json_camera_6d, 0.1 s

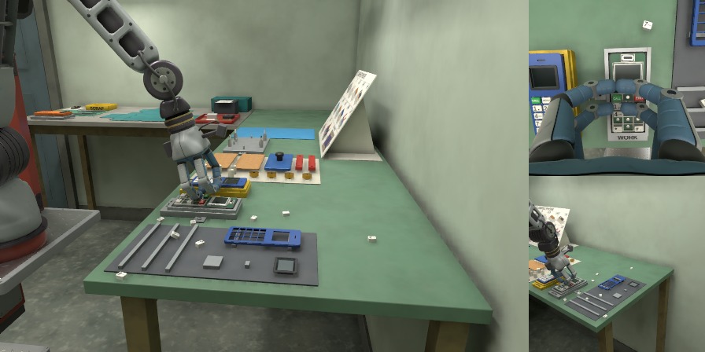R -119 39 814, 33 91 26, -12 31 -94, 0, tips 18 -8 130, 18 6 130, -18 12 131, -18 -12 131. Base. Camera 1141, 0 -95 -31
{"arm": {"position": [-0.119, 0.039, 0.814], "rotation": [0.937, -0.280, -0.209, -0.118, 0.309, -0.944], "gripper": 0.000, "thumb": [0.018, -0.008, 0.130], "index": [0.018, 0.006, 0.130], "middle": [-0.018, 0.012, 0.131], "ring": [-0.018, -0.012, 0.131]}, "base": [0.000, 0.000, 0.000]}

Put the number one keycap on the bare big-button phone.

{"arm": {"position": [-0.119, 0.039, 0.814], "rotation": [0.937, -0.280, -0.209, -0.118, 0.309, -0.944], "gripper": 0.006, "thumb": [0.018, -0.013, 0.131], "index": [0.018, 0.012, 0.131], "middle": [-0.018, 0.013, 0.130], "ring": [-0.018, -0.013, 0.130]}, "base": [0.000, 0.000, 0.000]}
